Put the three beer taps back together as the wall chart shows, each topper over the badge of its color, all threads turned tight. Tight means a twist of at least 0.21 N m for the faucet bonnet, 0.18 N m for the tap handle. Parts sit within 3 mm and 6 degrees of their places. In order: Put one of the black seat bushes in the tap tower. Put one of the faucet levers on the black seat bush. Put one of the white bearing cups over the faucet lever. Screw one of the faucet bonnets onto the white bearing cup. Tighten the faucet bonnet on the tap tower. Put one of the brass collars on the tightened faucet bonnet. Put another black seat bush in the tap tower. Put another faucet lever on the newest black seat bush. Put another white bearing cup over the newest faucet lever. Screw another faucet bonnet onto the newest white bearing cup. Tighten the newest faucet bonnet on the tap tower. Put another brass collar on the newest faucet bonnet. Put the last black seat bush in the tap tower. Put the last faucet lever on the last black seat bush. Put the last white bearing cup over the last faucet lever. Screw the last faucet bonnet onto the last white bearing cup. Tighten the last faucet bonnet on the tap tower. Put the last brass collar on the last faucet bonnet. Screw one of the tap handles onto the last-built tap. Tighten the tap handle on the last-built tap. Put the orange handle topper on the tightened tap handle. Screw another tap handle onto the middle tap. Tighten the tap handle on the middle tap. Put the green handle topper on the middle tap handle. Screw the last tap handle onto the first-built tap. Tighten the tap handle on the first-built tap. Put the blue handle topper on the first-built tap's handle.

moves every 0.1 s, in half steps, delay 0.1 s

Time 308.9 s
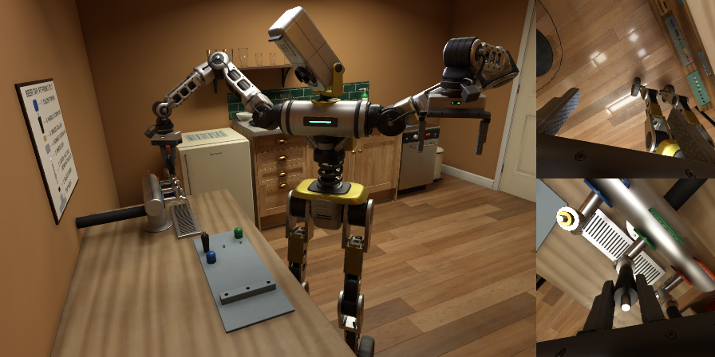C520 R395598575500600500405500531026e449506604 L602560445500600500409500541110e653517494

hold
hold
R499500502500500500510
R499500502499500502508
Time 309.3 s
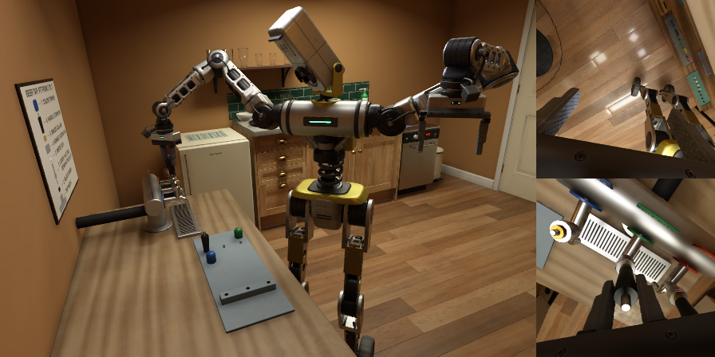C520 R395598575500600500409501541036e449505602 L602560445500600500409500541110e653517494

hold
hold
R501500498500492500500
R501502498500450500500
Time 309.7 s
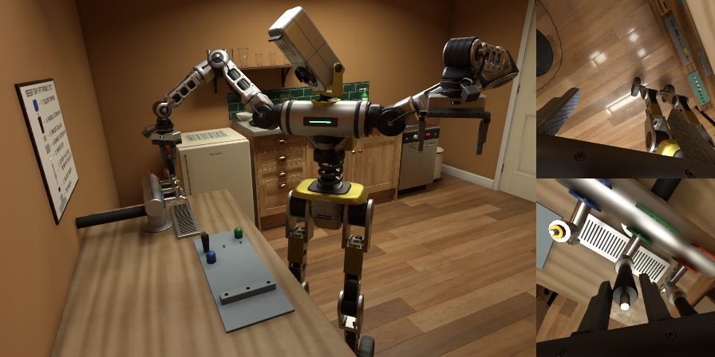C520 R395598575500600500408500539034e450505603 L602560445500600500409500541110e653517494

R500502500500406500500e498528535
R500500500500386500500
R500500500502384501500
R500500500502384501500
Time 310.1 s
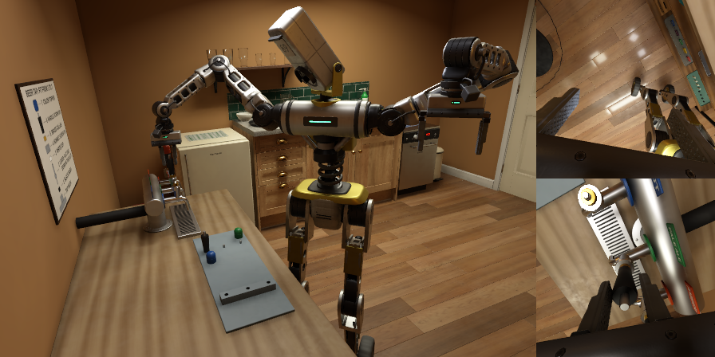C520 R394598575500600500408500462034e449511610 L602559445500600500409500541110e653517494

R500500500500382500500
R500500500500382500500e496534528
R499500502500384500500
R500502500500384500500
